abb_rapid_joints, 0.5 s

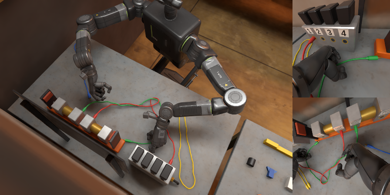R joints 96 20 -72 78 -83 78 -87, 537 61 974, -45 72 -54, 70 -9 -71, 15, tips 18 26 106, 17 68 108, 6 43 74, -10 40 66, -21 39 60. L joints 120 69 -125 117 -136 64 -55, 537 359 848, 34 -25 -91, -60 -80 0, 16, tips 17 -25 107, 17 -69 108, 6 -44 74, -10 -40 66, -21 -39 60. Torso joints 195. Base. Camera 748 528 1943, -32 -30 -90, -72 69 2
T_ROB_R: MoveAbsJ [96.2,19.6,-71.8,78.2,-82.7,78.0,-87.2], vmax, fine, tool0;
T_ROB_R: g_MoveTo 14.6;
T_ROB_R: Set_thumb [17.6,26.2,106.4];
T_ROB_R: Set_index [17.4,68.2,107.7];
T_ROB_R: Set_middle [6.5,43.4,73.8];
T_ROB_R: Set_ring [-10.0,40.0,65.9];
T_ROB_R: Set_little [-21.1,38.7,60.0];
T_ROB_L: MoveAbsJ [119.9,69.2,-125.0,117.0,-136.0,64.3,-55.1], vmax, fine, tool0;
T_ROB_L: g_MoveTo 16.2;
T_ROB_L: Set_thumb [17.1,-25.3,106.7];
T_ROB_L: Set_index [16.9,-69.2,108.1];
T_ROB_L: Set_middle [6.0,-43.6,73.7];
T_ROB_L: Set_ring [-9.6,-40.0,65.8];
T_ROB_L: Set_little [-21.3,-39.0,59.6];
Set_torso [195.1];
Set_base [0.0,0.0,0.0];

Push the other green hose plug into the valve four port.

T_ROB_R: MoveAbsJ [96.2,19.6,-71.8,78.1,-82.7,78.0,-87.2], vmax, fine, tool0;
T_ROB_R: g_MoveTo 14.7;
T_ROB_R: Set_thumb [17.6,26.1,106.4];
T_ROB_R: Set_index [17.4,67.9,107.7];
T_ROB_R: Set_middle [6.5,43.7,73.6];
T_ROB_R: Set_ring [-10.0,40.0,65.8];
T_ROB_R: Set_little [-20.9,38.6,60.1];
T_ROB_L: MoveAbsJ [122.3,68.1,-122.7,118.3,-132.2,67.9,-56.4], vmax, fine, tool0;
T_ROB_L: g_MoveTo 15.7;
T_ROB_L: Set_thumb [17.2,-25.5,106.6];
T_ROB_L: Set_index [16.9,-67.9,107.6];
T_ROB_L: Set_middle [6.0,-43.8,74.0];
T_ROB_L: Set_ring [-9.6,-40.4,65.6];
T_ROB_L: Set_little [-21.1,-38.9,59.8];
Set_base [-0.2,0.0,0.0];
